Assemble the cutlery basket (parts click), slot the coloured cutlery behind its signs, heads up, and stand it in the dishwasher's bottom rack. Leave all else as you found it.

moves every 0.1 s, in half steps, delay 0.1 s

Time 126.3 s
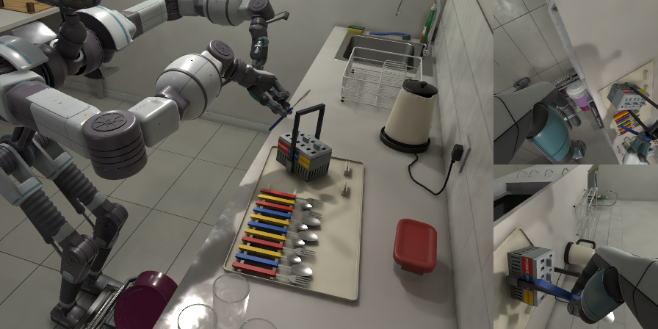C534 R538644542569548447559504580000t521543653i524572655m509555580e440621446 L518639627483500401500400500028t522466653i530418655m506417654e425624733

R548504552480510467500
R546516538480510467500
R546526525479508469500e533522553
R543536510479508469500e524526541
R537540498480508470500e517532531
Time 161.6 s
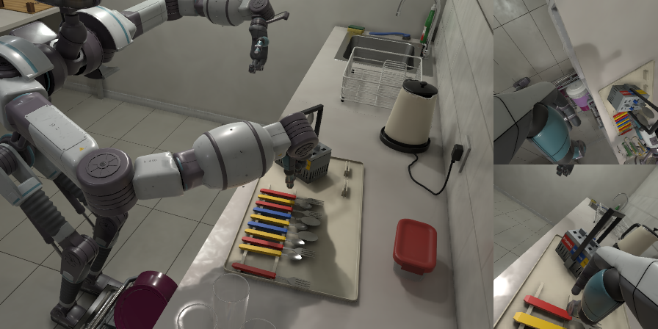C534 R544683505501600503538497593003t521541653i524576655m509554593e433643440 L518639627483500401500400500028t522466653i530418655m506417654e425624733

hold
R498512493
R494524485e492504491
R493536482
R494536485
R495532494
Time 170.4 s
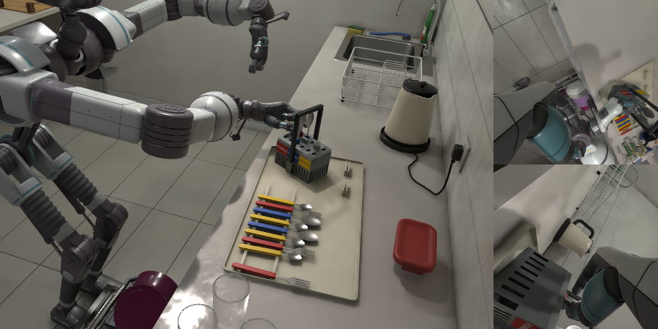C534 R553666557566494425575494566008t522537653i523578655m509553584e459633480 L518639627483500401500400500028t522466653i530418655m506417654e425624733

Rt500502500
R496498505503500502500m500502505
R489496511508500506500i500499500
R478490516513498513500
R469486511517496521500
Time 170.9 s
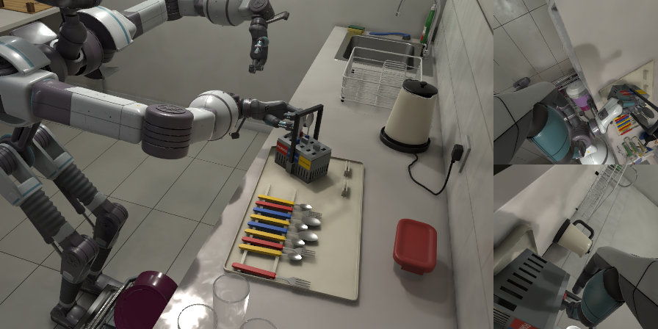C534 R552665558566497425575494566007t522538653i523578655m509554592e459633480 L518639627483500401500400500028t522466653i530418655m506417654e425624733

R462480496520494526500t499502500i500498500
R457478474522492530500t500503499m500500499e471482432
R457482457522490530500t500501500i500500501m499500500e463478421
R462486448521490531500t500501500i500499500
R467496444523490533500t500504499i500496499m500500499
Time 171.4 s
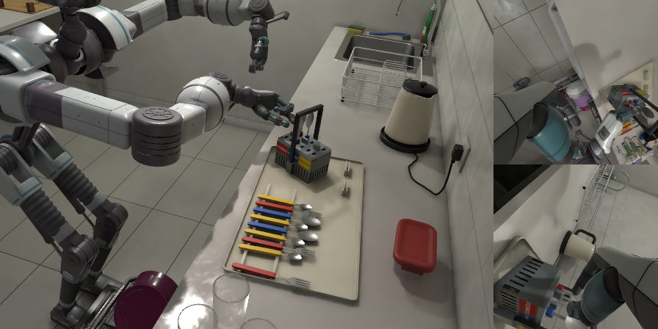C534 R543662556568525431571498570004t522541653i524576655m509554592e454630467 L518639627483500401500400500028t522466653i530418655m506417654e425624733

R472500438523490533500t500499500i500499499m500500501
R477508432521490531500t500500501i500501500e440494414
R482514428521490531500t500498501m500500501e438494417
R487518425523490533500e436498423
R493522424523490533500e435500427
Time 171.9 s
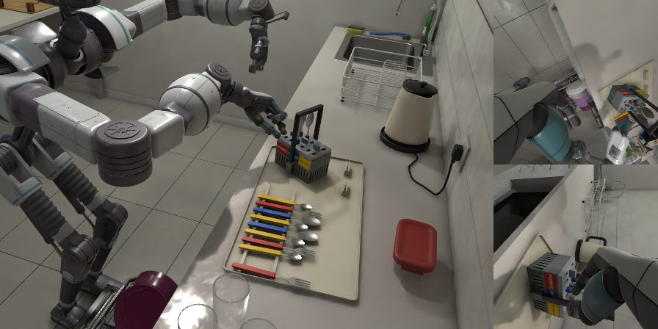C534 R535665540562556445564504577004t521541653i524575655m508554593e439628445 L518639627483500401500400500028t522466653i530418655m506417654e425624733

R500520422523490533500
R503524424523490533500
R509520426523490533500
R512522429521490531500
R514520430521490531500
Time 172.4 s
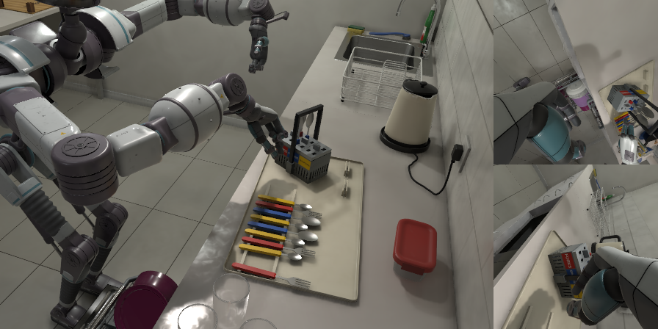C534 R533671522547581465555505583004t522541653i524575655m508554593e425629430 L518639627483500401500400500028t522466653i530418655m506417654e425624733

R518520431521490531500
R520520432523490533500
R522520431523490533500
R522522431521490531500e516522512
R524524433521490531500e523522520
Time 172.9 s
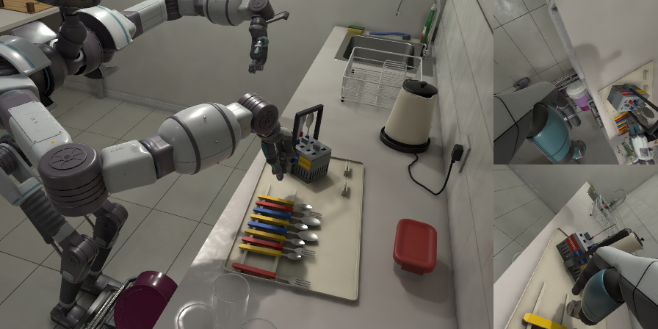C534 R537678505523596486545502589004t522541653i524575655m508554593e421634427 L518639627483500401500400500028t522466653i530418655m506417654e425624733

R524524440518492529500e526522525
R519518452516492522500e526518525
R510514470509496515500
R504506488502498507500
hold
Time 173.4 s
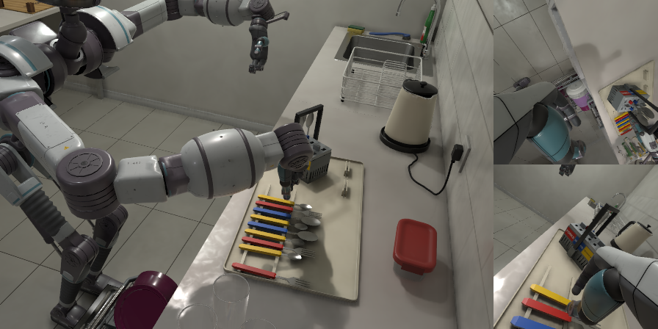C534 R540683491502600503539497592004t522541653i524575655m508554593e426639432 L518639627483500401500400500028t522466653i530418655m506417654e425624733

R500498500
hold
R498508493
R489520484
R486532479
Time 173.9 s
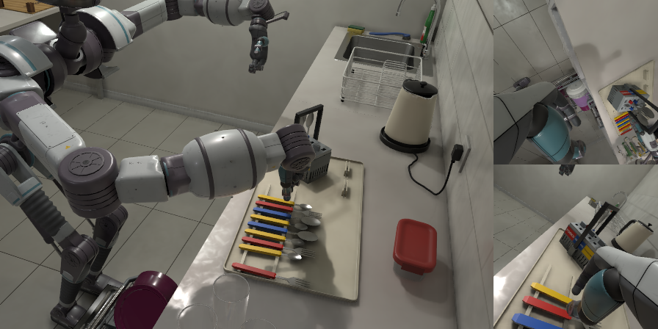C534 R540684491501600502538498592004t522541653i524575655m508554593e427639433 L518639627483500401500400500028t522466653i530418655m506417654e425624733

R489536481
R494534488
R498526496
R500520500
R500516503
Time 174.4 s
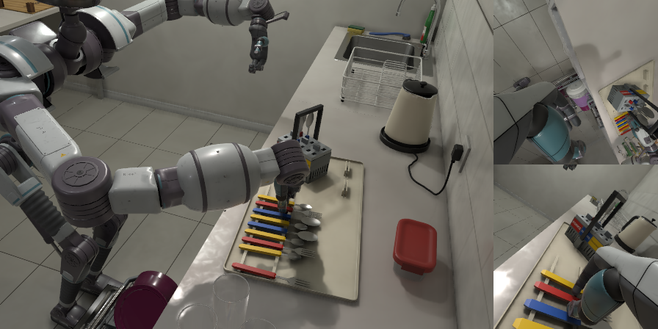C534 R538691487501600502538497592004t522541653i524575655m508554593e424643431 L518639627483500401500400500028t522466653i530418655m506417654e425624733

R500510500
hold
hold
Rt500502500i500499500
Rt500506500i500496500
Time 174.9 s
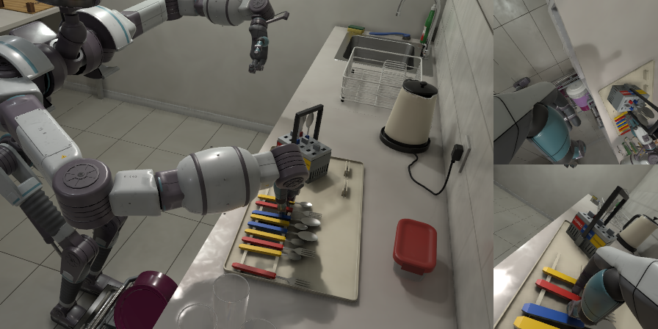C534 R538694487501600502538498592004t522541653i524575655m508554593e424644431 L518639627483500401500400500028t522466653i530418655m506417654e425624733

hold
Rt500503500i501496500
Rt500503499i500497499m500500499
Rt500506498i501494498m500500496
Rt501510497i501491497
Rm500500496
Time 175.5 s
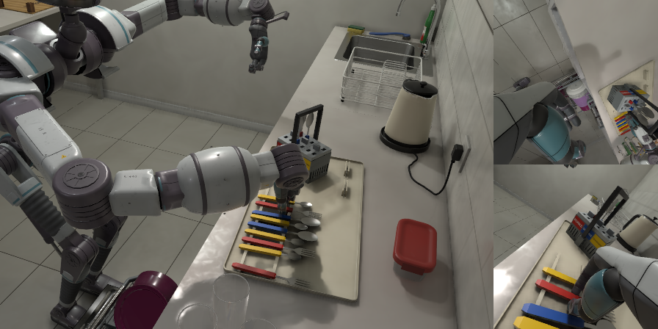C534 R538694487501600502538498592000t521544654i524573655m508555591e424644431 L518639627483500401500400500028t522466653i530418655m506417654e425624733

Rt501510497i502491497m500500496
Rm500500496
Rm500500496
R500498500
R500486500t501508498i501492498m500500496
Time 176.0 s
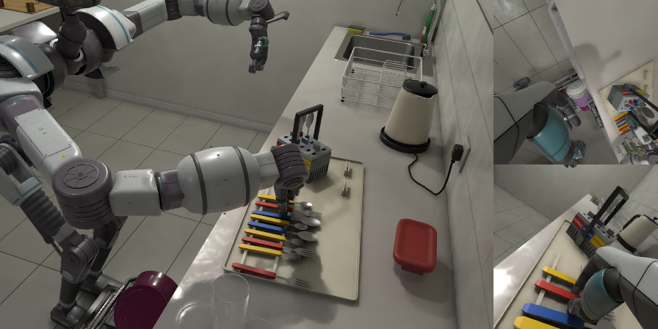C534 R538694487501600502538498592000t522545653i525573655m509555585e424644431 L518639627483500401500400500028t522466653i530418655m506417654e425624733

R499468504498500499500t501507498i500493498e498480496
R497454518495504491500m500500496e488470486
R492450534491506483500m500501497e479466479
R487450546484508475500i501494498
R486456555482510471500t501506498
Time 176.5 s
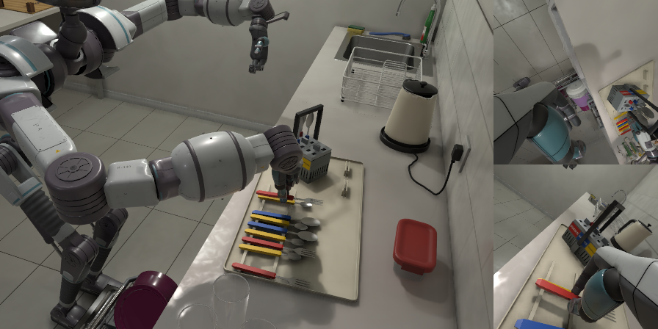C534 R538684491509600497541499591000t522545653i524573655m509555580e422639428 L518639627483500401500400500028t522466653i530418655m506417654e425624733

R484460561482512468500
R484464561483512467500
R484466561483510467500
R483468558482510468500m500500501
R483470558482510468500
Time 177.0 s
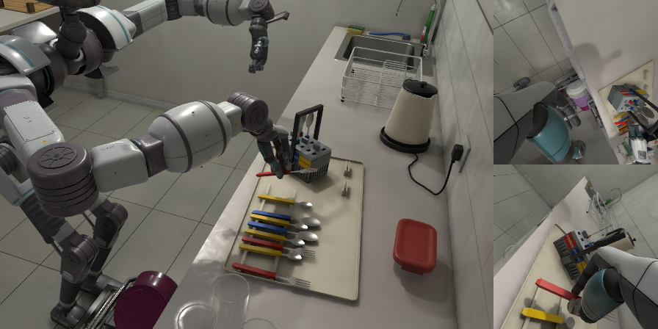C534 R535674506536591477551501586000t522544653i524573655m509556580e417631424 L518639627483500401500400500028t522466653i530418655m506417654e425624733

R485470559480510467500
R486470557480510467500e522486517
R489466557480510467500
R490462558480512467500
R493462558480512467500
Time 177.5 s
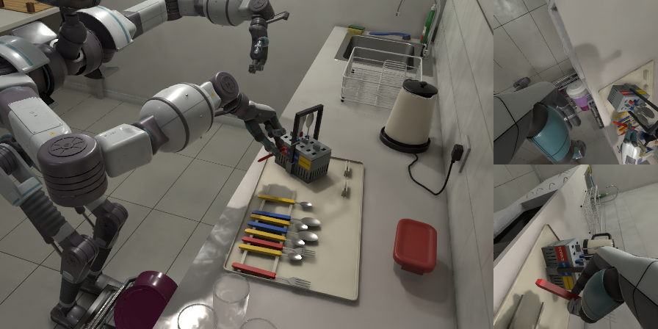C534 R533664520557571458559500581000t522544653i524573655m509556580e421627427 L518639627483500401500400500028t522466653i530418655m506417654e425624733

R496462558480512467500
R500462556480512467500
R504464554480512467500e556492558
R508468552479512469500
R512474550479510469500
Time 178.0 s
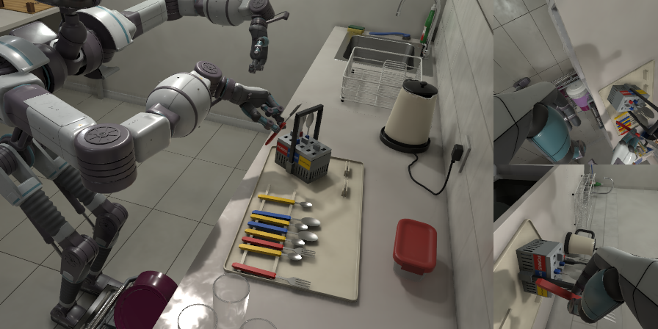C534 R533653534568543441567495574000t522544653i524573655m509556580e434627439 L518639627483500401500400500028t522466653i530418655m506417654e425624733

R515482547480510467500
R520492543480512467500e550506569
R524502538478512466500e548506569
R528510536478512466500e545512570
R527518534480512470500
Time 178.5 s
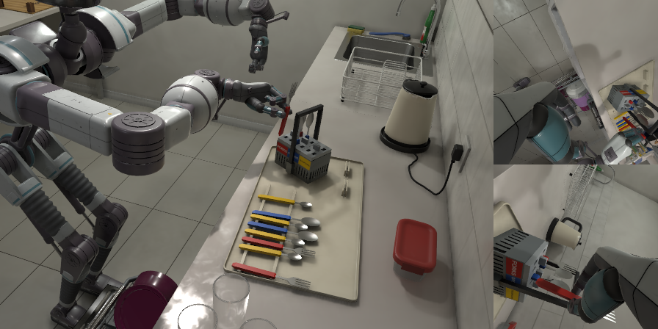C534 R538648545570511429571487569000t522544653i524573655m509556580e447627456 L518639627483500401500400500028t522466653i530418655m506417654e425624733

R525516527484510475500
R518512519487506480500
R508506509
R502502501497500498500
hold
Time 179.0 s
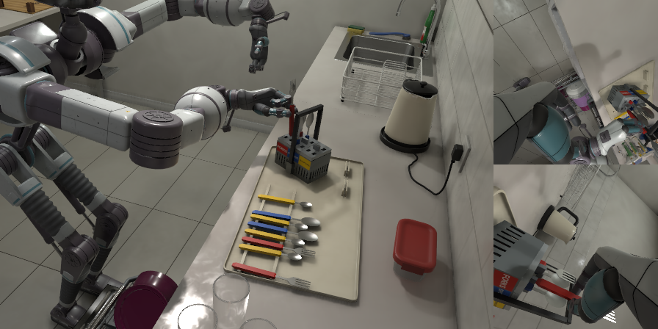C534 R542650550566491425573482566000t522544653i524573655m509556580e454632468 L518639627483500401500400500028t522466653i530418655m506417654e425624733

hold
R501506498
R501510498498500499500
R502516497497500500500
R502522497497500500500e500506503
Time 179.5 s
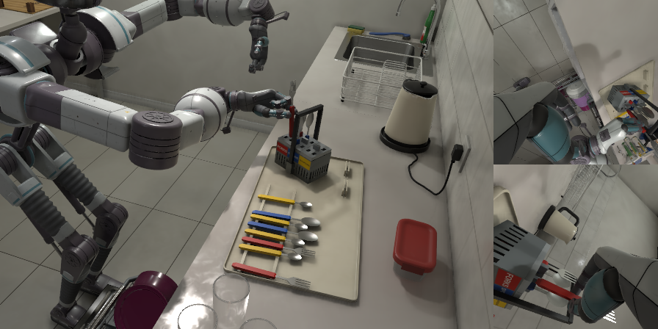C534 R542651550566490425573482566000t522544653i524573655m509556580e454632468 L518639627483500401500400500028t522466653i530418655m506417654e425624733

R502528497e500508503
R504534498e502514507
R506544499500500503500
R506550499501500506500
R506542499501500506500
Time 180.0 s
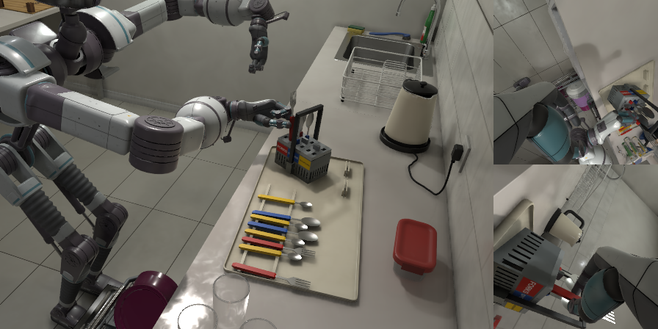C534 R543660549566490425573484566000t522544653i524573655m509556580e454635469 L518639627483500401500400500028t522466653i530418655m506417654e425624733

R504530498
R503512500502500501500
R500504500
hold
hold
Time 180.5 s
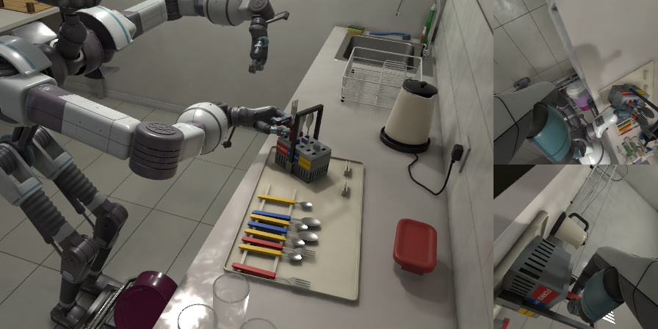C534 R544666549566492425574485566000t522544653i524573655m509556580e454640469 L518639627483500401500400500028t522466653i530418655m506417654e425624733

Rt501504499i501495499
Rt500501500i500498500
Rt500499500i500501500
hold
Rt500499500
Ri500501500
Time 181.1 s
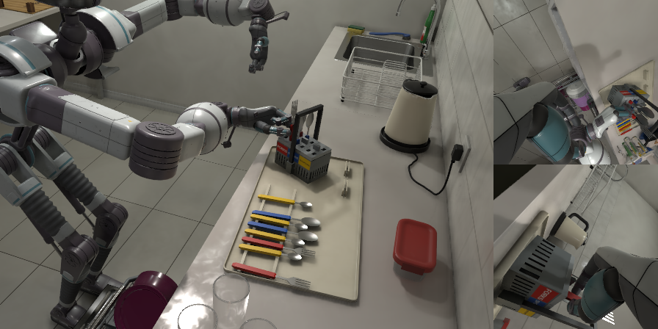C534 R544666549566492425574485566002t522543653i524574655m509556580e454640469 L518639627483500401500400500028t522466653i530418655m506417654e425624733

Rt500498500i499503500
hold
Rt500498500m500500501
Rt500498500i500499500m500500502
R499500502i500499500m500497506
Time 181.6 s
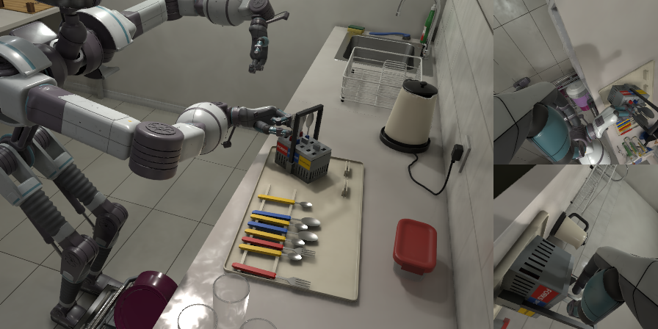C534 R544666549566492425574485566005t521541653i523577655m509556581e454640469 L518639627483500401500400500028t522466653i530418655m506417654e425624733

R491498508504498505500m500499505e502492504
R482494517510498510500i500501500
R469488511517496518500m500500503
R458490495519494525500t500501500i500499500m500500507
R453488469521490529500t500504499i500495499m500500505e464486432
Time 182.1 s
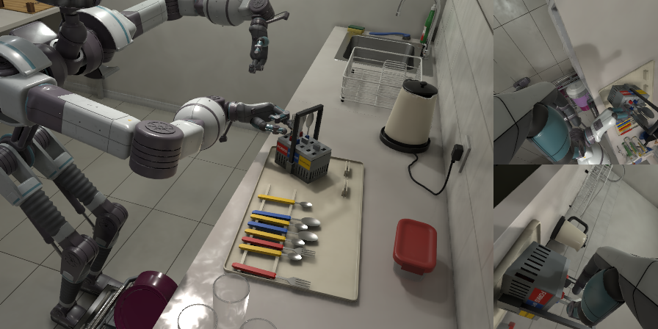C534 R541665551567502426573486566006t521539653i524577655m509554587e454639468 L518639627483500401500400500028t522466653i530418655m506417654e425624733

R452490448521488531500t500501500i500499500m500501504e448480410
R457494431520488533500i500499500e436482400
R466498426520488533500i500501500e429482402
R478502420520488533500e422482405
R487506415522488534500e417476408
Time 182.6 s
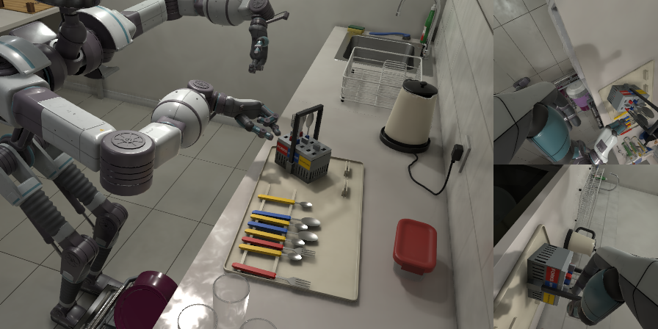C534 R529665539569534436569493572004t521541653i524575655m509555592e440635446 L518639627483500401500400500028t522466653i530418655m506417654e425624733

R496510406522488534500e413478416
R504514402522488534500e413478423
R511516397522488534500e416476433
R514518397522488534500e423474443
R512516399520490533500e429472451
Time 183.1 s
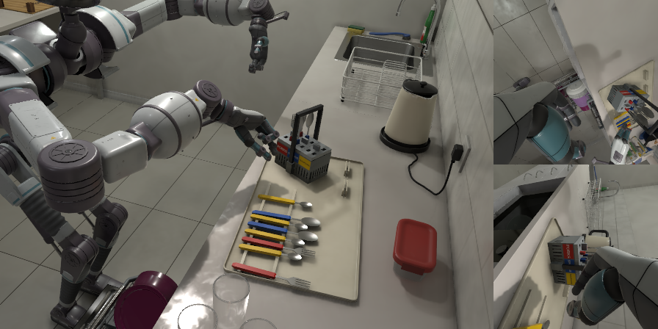C534 R528669516560564452562500578004t521541653i524575654m509555593e418629425 L518639627483500401500400500028t522466653i530418655m506417654e425624733

R512516399520490533500e439476461
R508514400523488533500e449480471
R507514402523488533500e463492479
R506514404520488533500e477504487
R505518405519488535500e488520493
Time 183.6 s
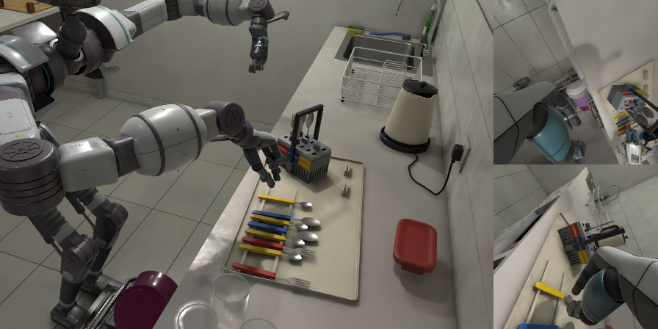C534 R529674491543586472553501585004t521541653i524575654m509555593e403624416 L518639627483500401500400500028t522466653i530418655m506417654e425624733

R508510405520490533500e500518500
R506522404522490534500e517524508
R510520405520488533500e532524517
R512520406518488532500e545518524
R513520421514490528500
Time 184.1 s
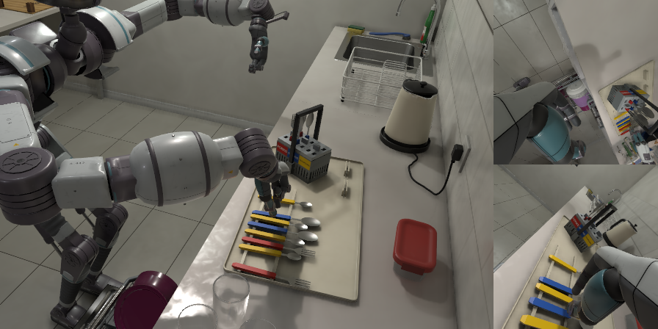C534 R529680466517598493543499590004t521541653i524575654m509555593e404630416 L518639627483500401500400500028t522466653i530418655m506417654e425624733

R510516442510492523500
R505506471
hold
hold
R500500500
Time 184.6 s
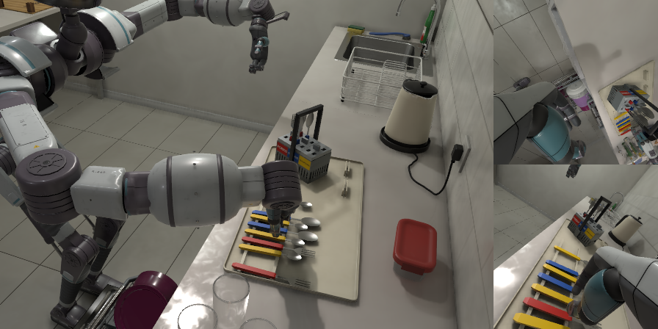C534 R530683454501600503538497592004t521541653i524575654m509555593e412632421 L518639627483500401500400500028t522466653i530418655m506417654e425624733

R500504497
R496518489
R491532483
R491538483502500501500
R496534489
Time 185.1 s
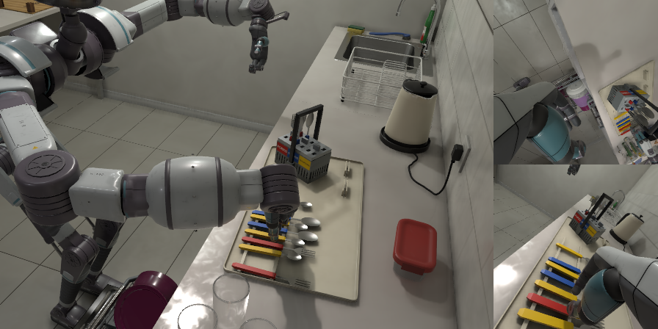C534 R529686452501600502538498592004t521541653i524575654m509555593e411634420 L518639627483500401500400500028t522466653i530418655m506417654e425624733

R498528496
R500522500
R500514500e500500500
R500512500
R500506500
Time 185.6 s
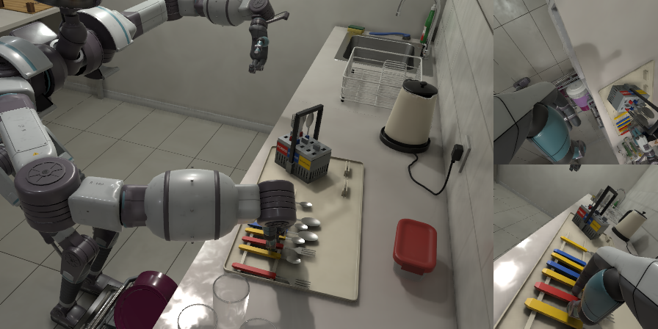C534 R528693451501600503538497592004t521541653i524575654m509555593e411637420 L518639627483500401500400500028t522466653i530418655m506417654e425624733

hold
hold
Rt500504500i500498501
Rt500506500i500497501
Ri500496500
Rt500501499i500497499
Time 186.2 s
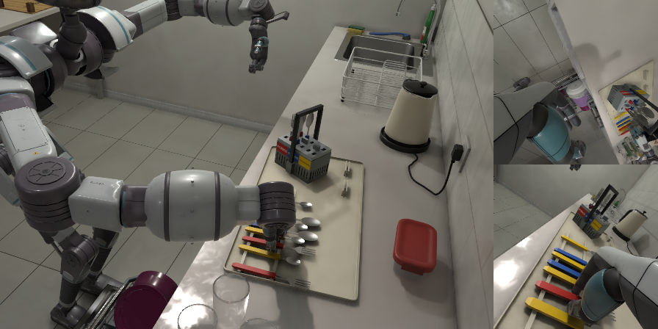C534 R528694451501600502538497592001t521543654i524574656m509555593e411637420 L518639627483500401500400500028t522466653i530418655m506417654e425624733

Rt500504498i501494498m500500499
Rt501508497i502491497m500499496
Rt501511497i502490497
Rm500500496
Rm500500496
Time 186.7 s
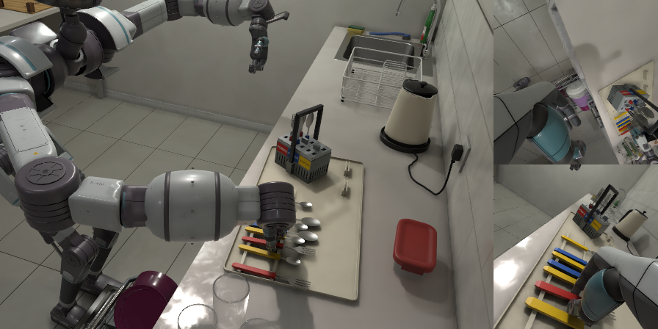C534 R528694451501600502538497592000t521544653i525572655m509554589e411637420 L518639627483500401500400500028t522466653i530418655m506417654e425624733

Rm500500496
Rm500500496
hold
Rm500500496
R500492500t501508498i501491498
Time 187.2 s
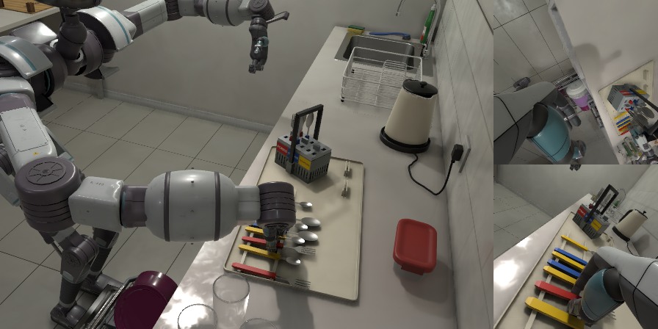C534 R528694451501600502538497592000t521544653i525573655m509554584e411637420 L518639627483500401500400500028t522466653i530418655m506417654e425624733

R499476502t501507498i501492498m500500496
R498460519496500495500m500501497
R498450549491504485500t501507498i500493497
R496448578486506479500e466466479
R492450600484508472500t502506498i501494498e466462479
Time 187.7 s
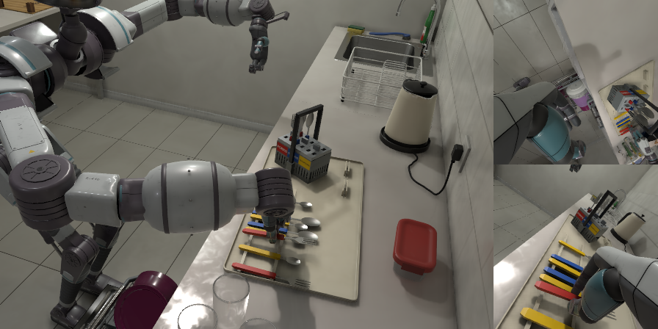C534 R528687455505600499539499592000t521544653i524572655m509555579e408634419 L518639627483500401500400500028t522466653i530418655m506417654e425624733

R490452608482510468500t501506498m500500501e465462480
R486456610480510467500e471460485
R484458606480510467500
R484458603481510465500
R483460601481510465500t501506499
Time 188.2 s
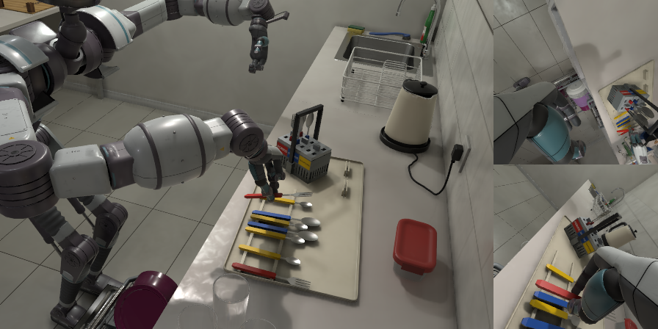C534 R527674481531593480547504588000t522544653i524573655m509555580e402624415 L518639627483500401500400500028t522466653i530418655m506417654e425624733

R484460599480510467500m500500501
R488460601480508467500
R492462605480508467500e554482534
R498464607482510468500e570486546
R503466611480510470500e586494561
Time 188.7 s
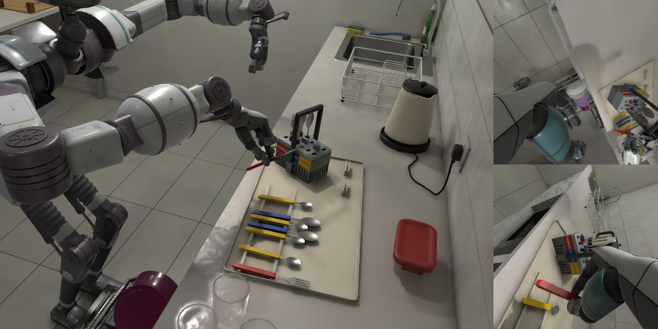C534 R525663507554574460556504583000t522544653i524573655m509555580e409618420 L518639627483500401500400500028t522466653i530418655m506417654e425624733

R512466613480510470500e595492573
R517470612482508471500e598492586
R523476611482508471500e598492596
R530474612482510471500e598492608
R535480608480510470500e594496618
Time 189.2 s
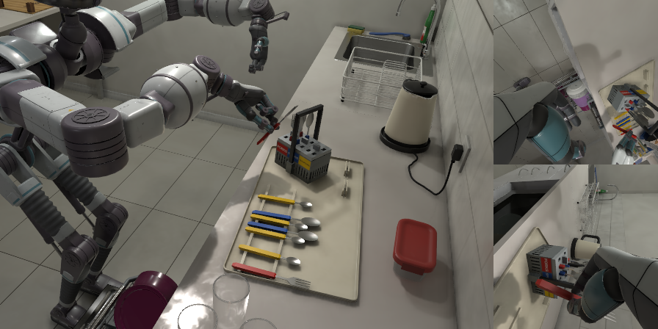C534 R529653535566550445563501577000t522544653i524573655m509555580e433615439 L518639627483500401500400500028t522466653i530418655m506417654e425624733

R542486603479510469500e586498624
R546496588477510467500e572504616
R548498569478510466500e559502611
R547508547478510466500
R548512527477510467500
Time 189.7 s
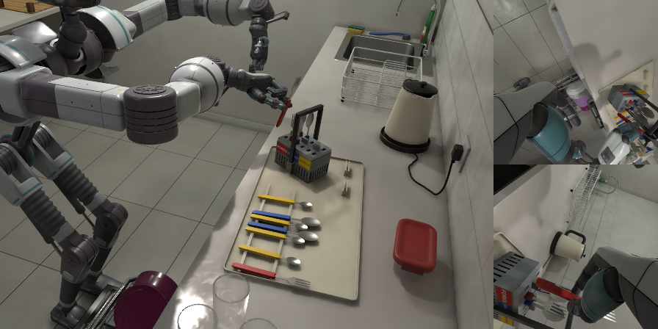C534 R540648559571520432570495571000t522544653i524573655m509555580e454615470 L518639627483500401500400500028t522466653i530418655m506417654e425624733

R540516510479510471500
R532516502484508475500
R521512496489504484500
R511506496e503496510
R501500498497500498500e500492503
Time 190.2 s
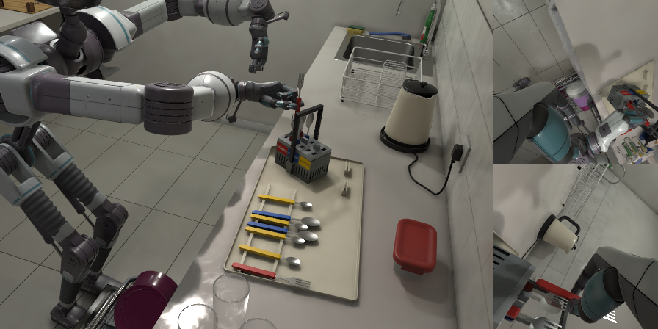C534 R549650563566493426574488567000t522544653i524573655m509555580e460619483 L518639627483500401500400500028t522466653i530418655m506417654e425624733

hold
hold
R501506498498498503500
R500516497495496506500
R500524497
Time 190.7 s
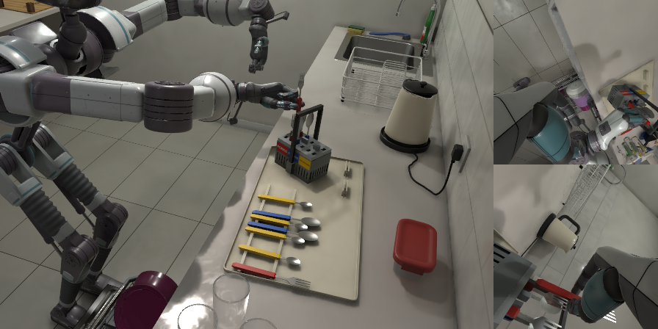C534 R549650563567491426573489567000t522544653i524573655m509555580e460618483 L518639627483500401500400500028t522466653i530418655m506417654e425624733

R500532497498498503500
R500544497500498503500e502520501
R502552494504498501500e502526501
R502550494
R501540496504500501500
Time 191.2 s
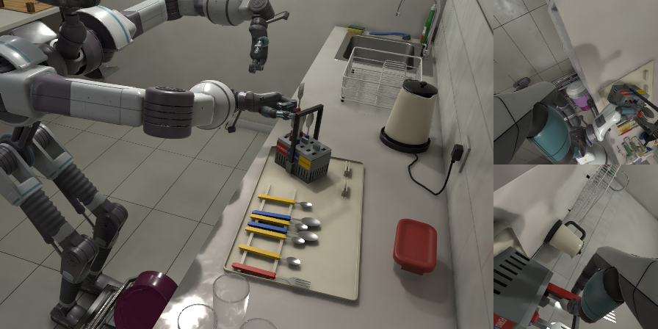C534 R549660562569492428572492569000t522544653i524573655m509555580e460622483 L518639627483500401500400500028t522466653i530418655m506417654e425624733

R500518497
hold
R500500500
hold
Rt500504499i500495499
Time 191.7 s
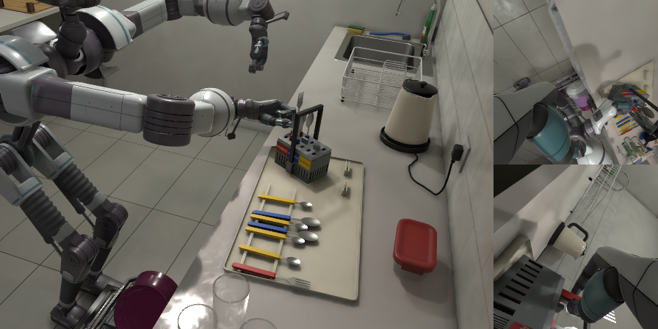C534 R549665561569494427572491569000t522544653i524573655m509555580e460626482 L518639627483500401500400500028t522466653i530418655m506417654e425624733

Rt500501500i500498500
Rt500499500i500501500
hold
Rt500499500
Rt500499500i500501500
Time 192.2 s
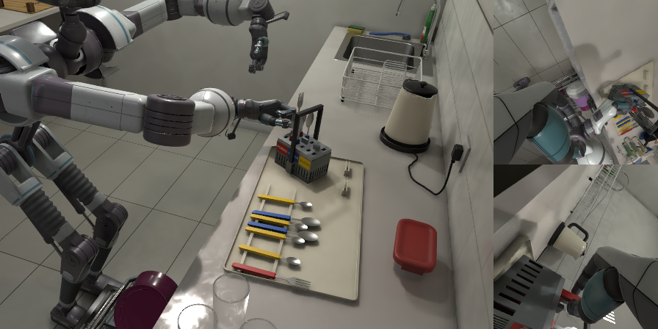C534 R549665561569494428572491569002t522542654i524574655m509555581e460626482 L518639627483500401500400500028t522466653i530418655m506417654e425624733

Rt500497500i499503500
hold
Ri500502500m500500502
Rm500499506
R499498502m500500506
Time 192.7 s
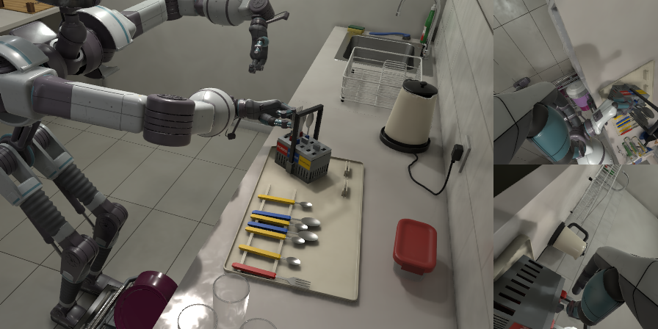C534 R549665561569494428572491569006t522539654i524577655m509555582e460626482 L518639627483500401500400500028t522466653i530418655m506417654e425624733

R491496508505500504500m500501505
R482494514510498510500m500502504
R467494507515496519500m500500503e491494475
R453492492519494525500t500501500i500498500m500499505e483488454
R444492465521494529500e469488423
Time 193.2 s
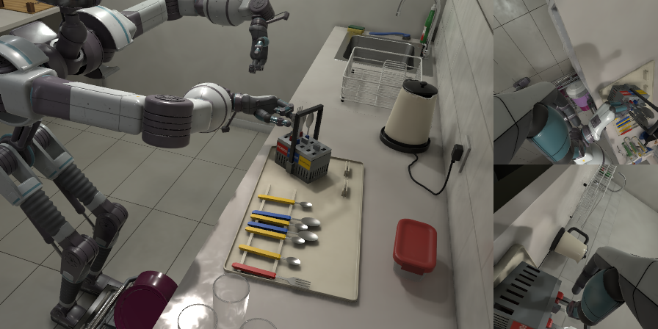C534 R544665563570506429571492570006t522540653i524577655m509556589e459626480 L518639627483500401500400500028t522466653i530418655m506417654e425624733

R442498438521492531500e452490398
R448500417523490533500e436488380
R456504406523490533500e424488373
R469506396523490533500e412490375
R480508389520490533500e403484380
